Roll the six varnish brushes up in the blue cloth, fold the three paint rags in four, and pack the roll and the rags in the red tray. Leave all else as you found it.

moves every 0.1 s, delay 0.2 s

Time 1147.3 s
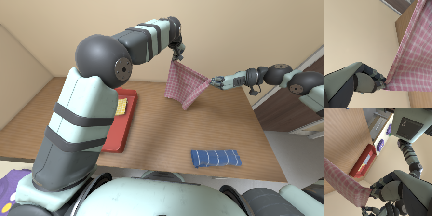C555 R556581341449543574418500443000t515535605i521542605m504532602r492536546e621553254 L517579385475593528426500433000t513466605i522460605m506461606r492464547e474528293 E505555

R501501497507497504500
hold
R499499499501500501500
hold
hold
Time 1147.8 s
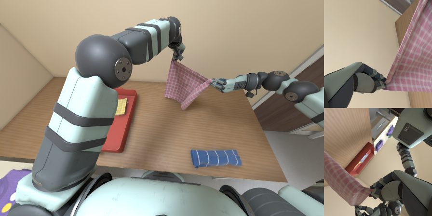C555 R557581341442531575421500439000t515535605i521542605m504532602r492536546e622557252 L517579385475593528426500433000t513466605i522460605m506461606r492464547e474528293 E505555

R499499498
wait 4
R498498499
hold
hold
R499499498
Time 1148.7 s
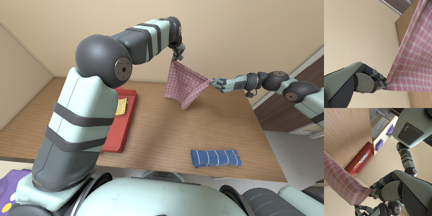C555 R557581341442531576420500439000t515535605i521542605m504532602r492536546e622557252 L517579385475593528426500433000t513466605i522460605m506461606r492464547e474528293 E505555

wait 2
R497499497497502499500 L497493495501500499500
R494499495494504498500 L495487491
R493499493493505497500 L493484488500500498500
R493499492492505497500 L492483487500501498500
R492499493492505497500 L493483487500501498500
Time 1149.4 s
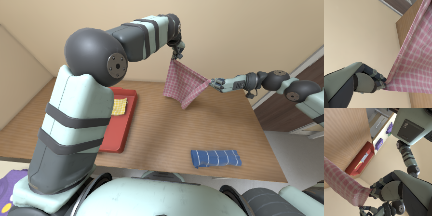C555 R555581340446537576418498443000t515535605i521542605m504532602r492536546e622557251 L516576383475593528426501433000t513466605i522460605m506461606r492464547e472525291 E505555

R491500494491505497500 L493483486500500498500
R491500494490506496500 L493483485500500498500
R491499493490506496500 L492482485500501498500e487488491
R490499492490506497500 L492482484500501498500e487488491
R489499492489506497500 L492481483500500498500e489488488
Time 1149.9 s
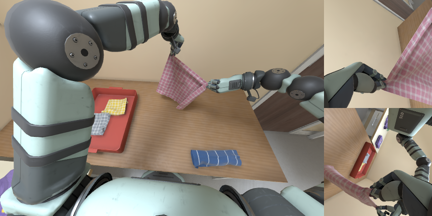C555 R552582337457553573412494452000t515535605i521542605m504532602r492536546e622554250 L513567376480594529425504434000t513466605i522460605m506461606r492464547e467516285 E505555

R489500492489507496500 L493482482500500498500
R489500492489507496500 L493483481500500498500
R489499493489506498500 L493482481500501498500
R488499493490506499500 L493483480500501498500
R488499492490506500500 L493484480500500497500
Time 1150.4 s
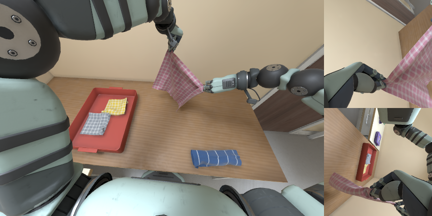C555 R547583333469569565407491465000t515535605i521542605m504532602r492536546e620549252 L510557367483594529425507434000t513466605i522460605m506461606r492464547e460509277 E505555

R487499492490506501500 L493484480
R488500493491506501500 L493484480500501498500
R488500493491506501500e497499507 L494485479500501498500
R487500493491506501500 L494486479500501498500
R488500493491505501500 L494487480500501498500
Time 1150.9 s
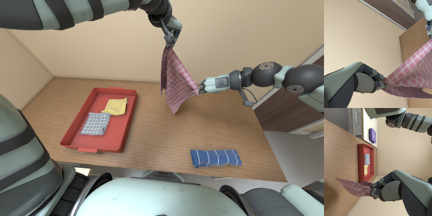C555 R541583329475580554404485478000t515535605i521542605m504532602r492536546e618546255 L507549357488595529425510435000t513466605i522460605m506461606r492464547e453503268 E505555

R488500493491505501500 L494487480499500498500
R488500493492505501500 L494488480499500498500
R489500494492505500500 L495489481500501498500e483498493
R489499494492505500500 L496490482500501498500e478501500
R489499495493504501500 L495490483e479502501
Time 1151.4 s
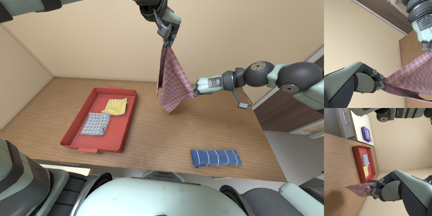C555 R535583325479588543402480491000t515535605i521542606m504532602r492536546e616544258 L505542346491595529425513436000t513466605i522460605m506461606r492464547e447499259 E505555

R490500495494504501500 L495491485500500499500e483502501
L497494490
hold
hold
hold
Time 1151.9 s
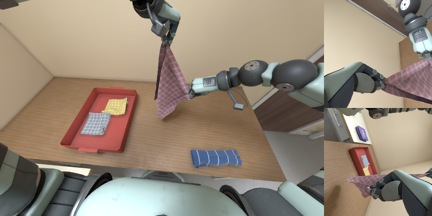C555 R531583323480592535402479499000t516535605i521542606m504532602r492536546e615542260 L504539339494595529424514436000t513466605i522460605m506461606r492464547e438500258 E505555

hold
hold
hold
hold
R499500499
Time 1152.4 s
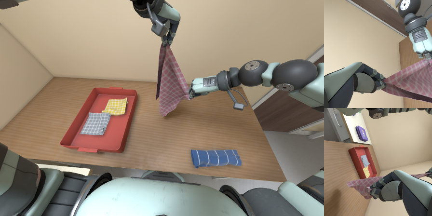C555 R531583323480592535402479499000t515535605i521542606m504532602r492536546e614542260 L504539339493596529424514436000t513466605i522460605m506461606r492464547e438500258 E505555

hold
hold
hold
hold
hold
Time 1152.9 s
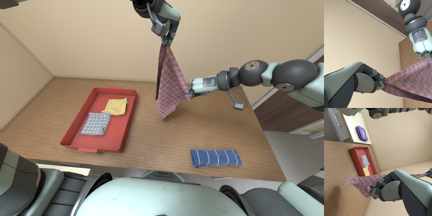C555 R531583324480592535402479499000t515535605i521542606m504532602r492536546e614542260 L504539340493595529424514436000t513466605i522460605m506461606r492464547e438500258 E505555

hold
hold
hold
hold
hold
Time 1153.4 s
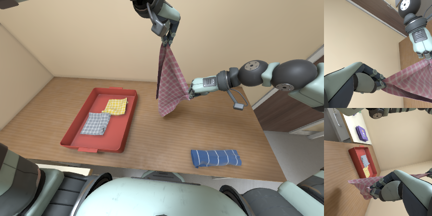C555 R531583324480592535402479499000t515535605i521542606m504532602r492536546e614542260 L504539340493595529424514436000t513466605i522460605m506461606r492464547e438500258 E505555

hold
hold
hold
hold
hold
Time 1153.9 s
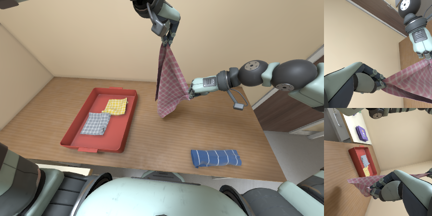C555 R531583324480592535402479499000t515535605i521542606m504532602r492536546e614542260 L504539340493595529424514436000t513466605i522460605m506461606r492464547e438500258 E505555

hold
hold
hold
hold
hold
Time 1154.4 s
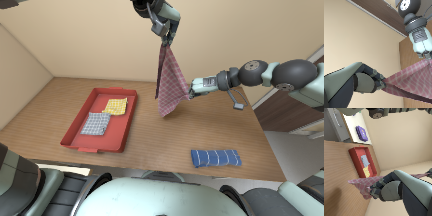C555 R531583324480592535402479499000t515535605i521542606m504532602r492536546e614542260 L504539340493595529424514436000t513466605i522460605m506461606r492464547e438500258 E505555

hold
hold
hold
hold
hold
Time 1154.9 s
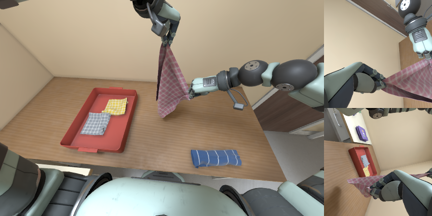C555 R531583324480592535402479499000t515535605i521542606m504532602r492536546e614542260 L504539340493595529424514436000t513466605i522460605m506461606r492464547e438500258 E505555

hold
hold
hold
hold
hold
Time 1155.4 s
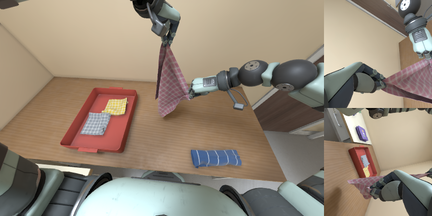C555 R531583324480592535402479499000t515535605i521542606m504532602r492536546e614542260 L504539340493595529424514436000t513466605i522460605m506461606r492464547e438500258 E505555

hold
hold
hold
hold
hold
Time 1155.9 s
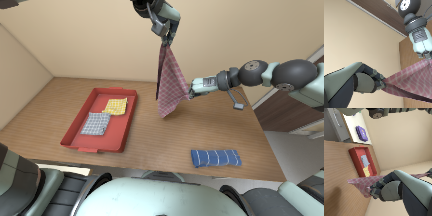C555 R531583324480592535402479499000t515535605i521542606m504532602r492536546e614542260 L504539340493595529424514436000t513466605i522460605m506461606r492464547e438500258 E505555

R494504502
R489507505
R488508507
R488508507
R488508507
R489507506
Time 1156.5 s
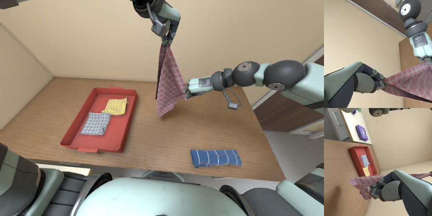C555 R528586326480592535402479499000t516535605i521542606m504532602r492536546e612541263 L504539340493595529424514436000t513466605i522460605m506461606r492464547e438500258 E505555

R493505503
R497502500
hold
hold
hold
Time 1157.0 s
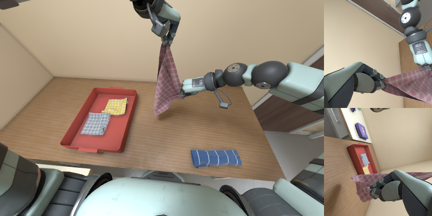C555 R524589328480592535402479499000t515535605i521542606m504532602r492536546e610541268 L504539339493596529424514436000t513466605i523460605m506461606r492464547e438500258 E505555

hold
hold
R499499499
hold
hold
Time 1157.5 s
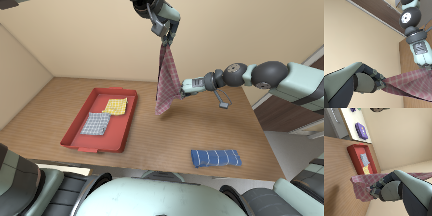C555 R524589328480592535402479499000t515535605i521542606m504532602r492536546e609541268 L504539339493595529424514436000t513466605i523460605m506461606r492464547e438500258 E505555

hold
Rt500520491i495488495m500499499r500500501
Rt498508496i498498499m501509502r500499503
Rt497489500i501513501m501520504r500499505
Rt497478500i500520501m501530504r500498507
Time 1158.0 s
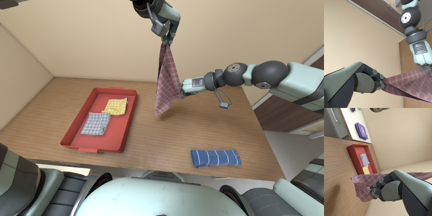C555 R524588328480592535402479499000t515535605i521542606m504532602r492536546e609541268 L504539339493595529424514436000t513466605i523460605m506461606r492464547e438500258 E505555

R499500499t497475500i498521498m501529504r500498506
Rt497475500m500528501r500499504
Rt499491500i499506499m500510500
Rt500499500m500502500
Rt501503500
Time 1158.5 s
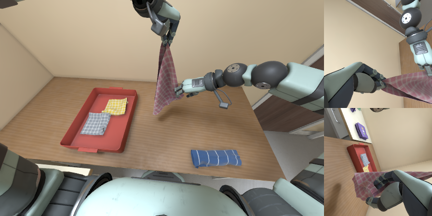C555 R524589328480592535402479499039t512513604i520565605m505564605r492534555e609541268 L503538339493595529424514436000t513466605i522460605m506461606r492464547e438500258 E505555

hold
R500499499m500499500
R502498498499501500500t500501500
R504496497498502500500
R505495496497502500500
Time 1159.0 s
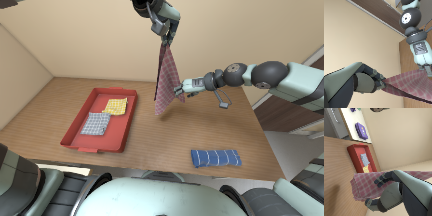C555 R524589328480592535402479499041t513512604i520566605m505566605r492534555e609541268 L504539339493596529424514436000t513466605i522460605m506461606r492464547e438500258 E505555

R505495497
R505496497498501500500
R506496497497502500500
R506496497497502500500
R507496497498502500500
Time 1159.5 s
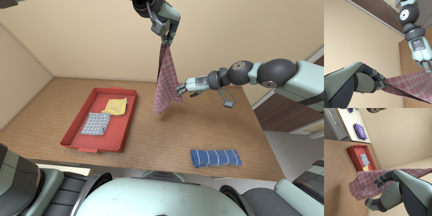C555 R527587327481593531402479503041t513513604i520566605m505566605r492534555e611540265 L504539339493596529424514436000t513466605i522460605m506461606r492464547e438500258 E505555

R507497498498502500500
R507498498496503500500
R508499499493506502500
R509499499490510504500
R511500499489511504500
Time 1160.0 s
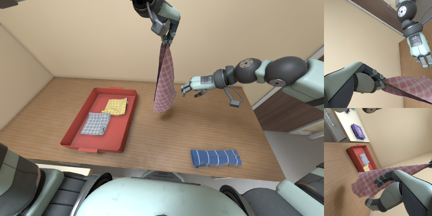C555 R531585326482595527403479509041t513513604i520566605m505566605r492534555e612540263 L504539339493596529424514436000t513466605i522460605m506461606r492464547e438500258 E505555

R512500500488511504500
R513500500488512505500
R514501500488512505500
R513501500488512504500
R513501500488512504500
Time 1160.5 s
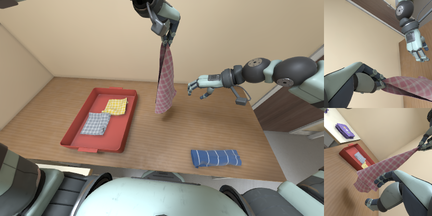C555 R538585326478597511409475533041t513513604i520566605m505566605r492534555e615543260 L504539339493596529424514436000t513466605i522460605m506461606r492464547e438500258 E505555

R512501500487512505500
R511501500487512505500
R510502500488512505500
R508503500488512505500
R505502501487512505500
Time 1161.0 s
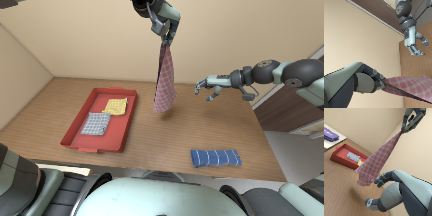C555 R545586326469595493422479559041t513513604i520566605m505566605r492534555e617546257 L504539339493596529424514436000t513466605i522460605m506461606r492464547e438500258 E505555

R503502501488512506500
R501503501491512508500
R501503501493512511500
R501503501494511512500
R501503501494511512500
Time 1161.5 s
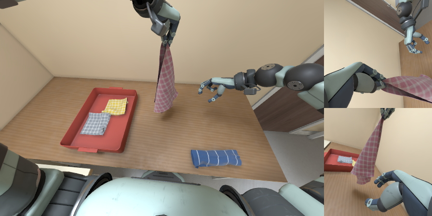C555 R548588326455587482440486579041t513513604i520566605m505566605r492534555e620550255 L503539339493596529424514436000t513466605i522460605m506461606r492464547e438500258 E505555

R500504501494511512500
R499505501494511511500
R499505502495511511500
R499505502495511511500
R498505502494510511500
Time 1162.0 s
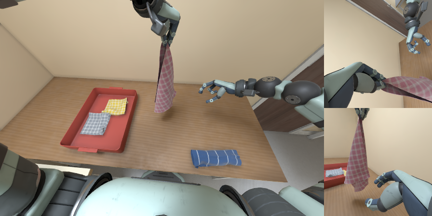C555 R548590328433572484462485591041t513513604i520566605m505566605r492534555e623557250 L503539340493596529424514436000t513466605i522460605m506461606r492464547e438500258 E505555

R497505502495510511500
R497506502495510510500
R497506502495510510500
R496505502495509509500
R496505502495509509500
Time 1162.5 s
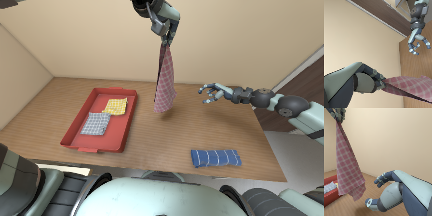C555 R547593330417556493484489598041t513513604i520566605m505566605r492534555e625563247 L503539340493596529424514436000t513466605i522460605m506461606r492464547e438500258 E505555

R495505502496508509500
R495505502496508509500
R495505502496508508500
R495504501496507507500
hold
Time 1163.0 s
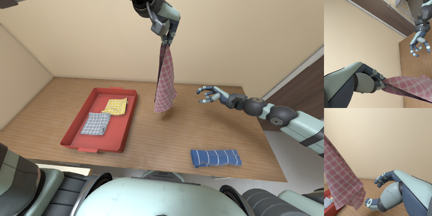C555 R545596332408540503502497600041t513513604i520566605m505566605r492534555e625566246 L503539340493596529424514436000t513466605i522460605m506461606r492464547e438500258 E505555

R498500499
hold
hold
hold
hold
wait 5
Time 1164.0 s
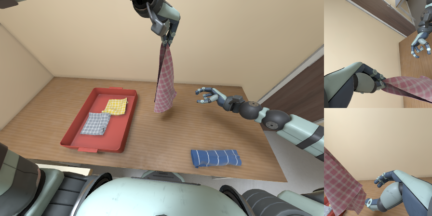C555 R544597333406534508508501600041t513513604i520566605m505566605r492534555e625567246 L503539340493596529424514436000t513466605i522460605m506461606r492464547e438500258 E505555

hold
R499499505499496499500t500503500i500497500m500497500
R498499511498491499500i500498500m500499500
R497499514497488498500t500509499i500495499m500496499r500500499e492495525
R496500515496487498500t500501500i500499500m500498500r500500501
R495500515496487498500t500505500i500496500m500497500r500500499
R494500515496486498500t500497501i500501501m500500501r500500501
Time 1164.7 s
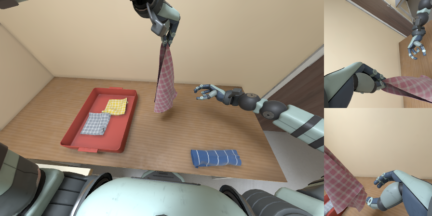C555 R543597337407536493494504600032t513518604i520562605m505563604r492534555e623565253 L503539340493596529424514436000t513466605i522460605m506461606r492464547e438500258 E505555

R492500515496485497500i500501500
R491500514496485497500
R490499514496484498500
R489500514495484498500
R487500512496484497500
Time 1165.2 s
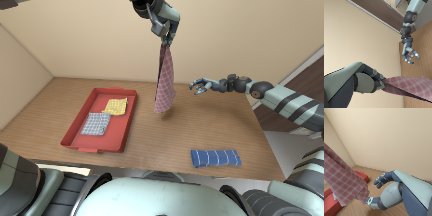C555 R540597345414538465467513594034t513516605i520563605m505562605r492534556e615561270 L503539339493596529424514436000t513466605i522460605m506461606r492464547e438500258 E505555

R485500511496485497500
R484500510496485498500
R483501510496485498500
R482501509496486498500
R481500507496488498500
